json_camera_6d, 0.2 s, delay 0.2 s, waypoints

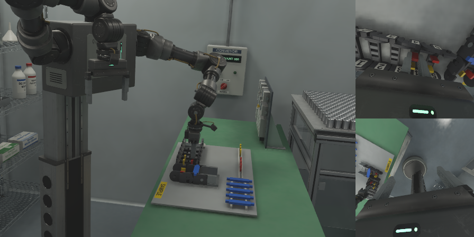R -220 -64 1268, -5 96 26, -81 11 -58, 110. L 71 166 1846, -6 96 26, -12 25 -96, 17. Base. Camera 687, 6 -96 -26
{"right": {"position": [-0.220, -0.064, 1.268], "rotation": [0.583, 0.240, -0.776, -0.811, 0.107, -0.575], "gripper": 0.110}, "left": {"position": [0.071, 0.166, 1.846], "rotation": [0.991, 0.089, -0.104, -0.123, 0.251, -0.960], "gripper": 0.017}, "base": [0.000, 0.000, 0.000]}

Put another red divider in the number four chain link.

{"right": {"position": [-0.220, -0.065, 1.269], "rotation": [0.583, 0.240, -0.776, -0.811, 0.108, -0.575], "gripper": 0.110}, "left": {"position": [0.070, 0.168, 1.846], "rotation": [0.991, 0.089, -0.104, -0.123, 0.251, -0.960], "gripper": 0.000}, "base": [0.000, 0.000, 0.001]}
